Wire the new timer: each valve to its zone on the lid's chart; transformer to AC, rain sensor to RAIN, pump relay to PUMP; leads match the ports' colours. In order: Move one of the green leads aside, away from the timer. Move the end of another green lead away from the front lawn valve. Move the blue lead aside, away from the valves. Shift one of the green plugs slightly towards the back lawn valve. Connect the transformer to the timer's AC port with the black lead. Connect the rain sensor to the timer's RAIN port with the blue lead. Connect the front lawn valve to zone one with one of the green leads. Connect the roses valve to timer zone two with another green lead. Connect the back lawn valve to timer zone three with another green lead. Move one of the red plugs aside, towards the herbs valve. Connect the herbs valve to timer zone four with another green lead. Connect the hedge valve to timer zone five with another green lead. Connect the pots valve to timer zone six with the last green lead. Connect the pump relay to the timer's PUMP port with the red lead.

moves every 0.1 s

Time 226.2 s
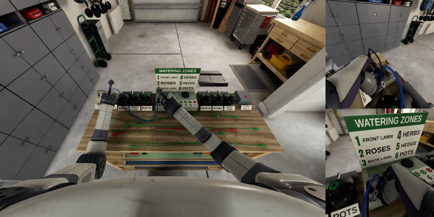C553 R502646374450579537558498582002t520535607i518559608m506545562r490543556l478541550e569626277 L408649385513578561597502477001t519463606i518439609m506455562r490457555l478458551e427629268 E500553

R499510500 L501512500
Rt501528480i506474480
R498508500t500515491i503486492 L501510501t502475481i506528480m500501502r500501501l500500501
R498505500t499500500i500500501 L501508501t500487492i503517490m500501505r500501502
R498504500t500498500i500502500 L501507501t498502500i500503498m500501510r500504506l501502504
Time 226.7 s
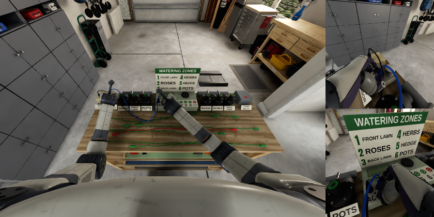C553 R502647374450579537558498582002t521535607i518559608m506545562r490543556l478541550e569626277 L408649385513578561597502477001t520463606i519439608m506456564r490457556l478458551e427629268 E500553

Rt500495500i500504500 Lt498506500i499497499m500501509r500502509l501502505
R498501501497500496500t500496500 L501504501494500501500t498506501m500500507
R498497501493500490500 L501498501488500503500t499506500i499496500m500500502
R499493502490500486500t499500500m500499504r500499504l500499501 L500493502483500504500t499502500m500500501r500500502l500500502
R499493501488500484500t498500500m500498507l500498505 L499493502481500504500i500500501
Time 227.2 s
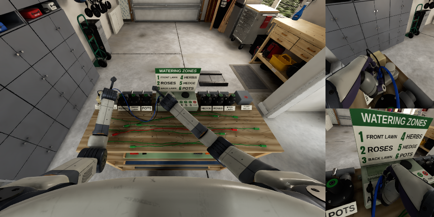C554 R502646373462588528558499582008t521531607i518563608m506545564r490542558l478541551e566623281 L409650384509588546597502477009t517470606i518436607m506456574r490460566l478460557e427626273 E500553

R499493502488500484500t497500500m500499508r500498507l500499504e484482527 L500492503480500503500t500499500i500501500l500500502
R498492502488500484500m500499507l501499506 L500491503480499503500i500501500
R499491502488500484500m500500505r500501503 L500491503480499504500l500500501
R498490501488500484500t499500500r500500502l501499504 L500491502481500504500
R498492501491500488500r500500502l500500502 L500492501486500503500
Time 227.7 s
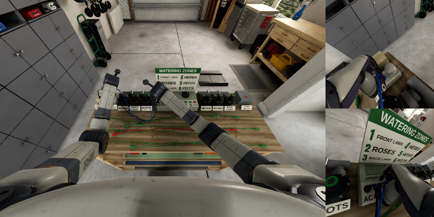C554 R503642373489599508557500582007t518531607i518563608m506543573r490541564l479539559e556614293 L408645384503599514597500478008t517469606i518437608m506457574r490460566l478460559e429616288 E500553

Rm500500501r500499502 L500496501493500502500l501501501
hold
hold
hold
hold
hold
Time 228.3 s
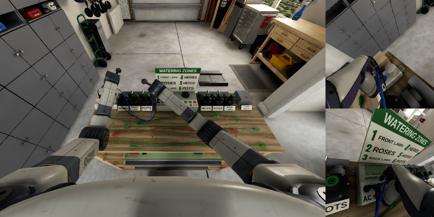C554 R503641373492599506558500582007t517531607i518563608m506543574r490541566l478539559e554612295 L408645384502599510597500478008t517469606i518437608m506457574r490460566l479461560e430614291 E500553

L500501501
hold
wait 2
R501500499
R502500499t500505500i500495500 L501500500499501499500t500495500i500505500
R502500499
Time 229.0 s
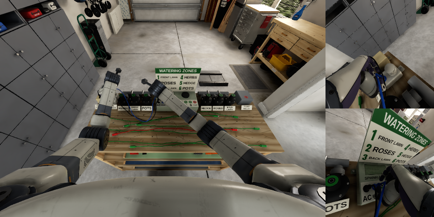C554 R503641373492599506557500582006t517531607i518562608m506543574r490541566l478539559e554612295 L409645384503599510597500477006t517469606i518438608m506457574r490460566l479461560e430614291 E500553

Ri500495500 Li500505500
Rt500502500 Li500503500
Lt500499500
Rt500502500i500499500 Lt500499500
Rt500500499i500497499 Lt501498498i501505497
Rt501505496i502492496m500500498r500500498l500500498 Lt502487492i503515491m500500497r500500497l500500498
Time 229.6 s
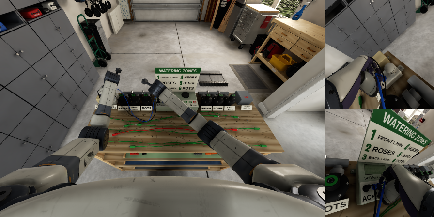C554 R503641372491599506557500582000t517537607i518557608m507543574r490541566l478539559e554612295 L409645384503599510597499477000t517463606i519444607m506457574r490460566l479461560e430613292 E500553

Rt502510493i503488493m500500497r500500497l501500497 Lt501498498i501504498m499500500r500500499l500500499
R500501500t500501501i500502501m500500501r500500501l500500501 L500500499t500493497i501507497m500500497r500500497l500500498
R500502500 L500501498t500491496i501508496m500500497r500500497l501500497
R500505500i500503501l500500502 L499504498
R500508500 L499509499t500493497i501506497m500500497r500500497l501499498
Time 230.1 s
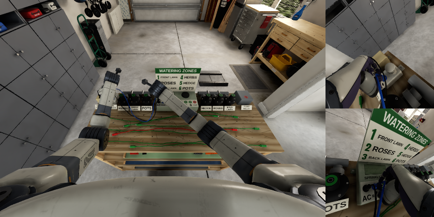C553 R503642373491599506558500582000t518537607i519557608m507543575r490540566l478539560e554612295 L409645384503599510597499477000t518463606i519445607m506457570r490460562l479461556e429614291 E500553

R500511500i499501500 L500513499t501495498i501505498m500500497r500500497l500500498
R500514501 L500518499t501496499i501504499m500500497l500500498
R500518501 L500519501t500496499m500500497r500500497l500500498
R500518502t500501500i500498500m500500499 L501521501t500495498i501505498m500500497r500499498l500499498
R500518502t501505498i501494498m500500497r500500498l500500498 L501521501t500493498i501507497
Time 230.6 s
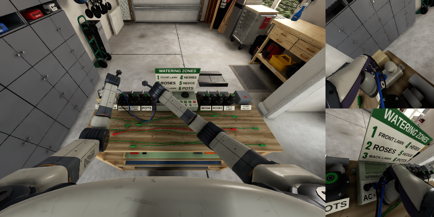C553 R503644374491599508557499582000t518538604i519558606m507543575r490541566l479539560e554613296 L408648385502599511597500477000t518463605i519444607m506456565r491460558l479460553e429615292 E500553

Rt501510496i502489496r500500497l501500497 Lt500491497i501509496m500499498r499499499l500499499
R501517502t502516492i503484492m500500497 Lt501489496i502512495r499499499l500499499
Rt502518491i503483491m500500497r500500497l501501497 Lt501487495i502513494m500499499
R501516502m500500497r500500497 L501515503t502486494i503514493r500499499l500499499
R501511502m500500497l500500498 L501511503r500499499
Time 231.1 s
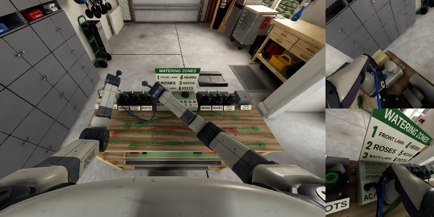C553 R503644374491599508557498582000t518538604i519558606m507543570r490541562l479540555e554613296 L408648385502599512597500477000t518463604i519444606m506455563r490459557l478459551e429615292 E500553

R501506502m500500497r500500497l500500498 L501506503
R501501502 L501500503r500499499e497499500
R501497502t502517490m500500498l500500498 L501496503499500500500t502487494i503513493e496497501
R501496502t501511493i501489493m500500501r500500501l500500501 L501495502t501492496i502508495m500500502r500500501l500501501
R502495501t500500499i500500498m500500505r500500503l500500503 L501494501t500502500i500499498m500501507r500502506l500501503
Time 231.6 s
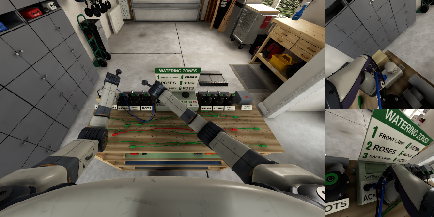C554 R503643372492599506558500582000t518538606i518556608m507543566r490540559l479540553e554613294 L409647383503600510597500477000t517462606i519444608m506455563r490458556l478458551e429614290 E500553

R506494496500500500500t500492502i499507500m500500504r500500504l500499503 L500493495t500508502i499492500m500500507l501503506
R511492492t500490502i499509500l500500502 L498491488t500510502i498491500m500500506l501502507
R514489489i499508501m500500502r500500502l500500502 L496489482i499492501m500500502r500500502
R514484490t500496499i500503500r500500502e516500500 L495485482t500503499i499497500m500500502r500500502
R512479492t500499499m499500504l500500502 L496479486t500500499m500500502r500500502
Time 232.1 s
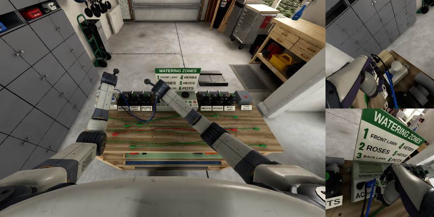C554 R508638369492599506558500582010t518529607i518565607m507543572r490540564l478539557e559613294 L407641378503599510597500477011t517471607i517435607m506456571r490460563l479461559e426617287 E500553

R511477492t500500499r500500502 L498477488i500501500m500501503r500500502l500500501
R515479484l500500502 L501479486500502500500m500500502r500500502
R522484474l501500501 L504484481500504500500r500500502
R531487468500498500500 L506486477500508500500m500500501
R539488468500497500500 L508487477499512500500
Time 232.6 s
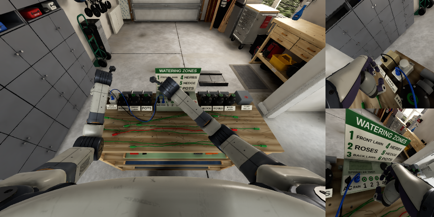C554 R518628359492599506557500582010t518529606i518565607m506543574r490540566l479539559e569615290 L408632369503599510596500471010t517471606i518436607m506456574r490460566l479461560e424620282 E500553

R545489471499497500500e544505481 L509489478499514500500
R548491476499497500500e546501480 L510490480500514500500
R550493480499496499500 L511490480500514500500
R550495482500496499500 L512491480500513500500
R551495483500497500500 L514492480500513500500
